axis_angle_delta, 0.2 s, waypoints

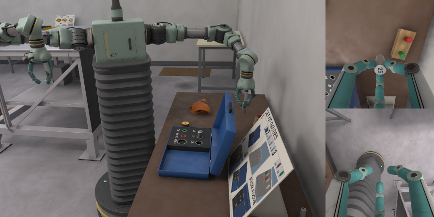R 338 -359 367, -1 0 -100, -82 -57 1, 39, tips 0 -28 146, 24 14 147, -24 14 147. L 360 612 140, 0 0 -100, -14 99 0, 19, tips 0 19 146, 15 -8 146, -15 -9 146. Base. Camera 1623 -62 735, -90 16 -40, 20 98 -4

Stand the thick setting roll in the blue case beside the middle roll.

right position: -0.1 0.0 0.0; rotation: 0.83 -0.55 -0.11 0.1; gripper: 3.9; thumb: 0.0 0.0 0.0; index: 0.0 0.0 0.0; middle: 0.0 0.0 0.0
left position: -3.0 -3.6 0.0; gripper: 0.4; thumb: 0.0 -1.1 -0.5; index: -1.4 0.7 -0.8; middle: 1.4 0.9 -0.8
base: 0.0 0.0 0.0
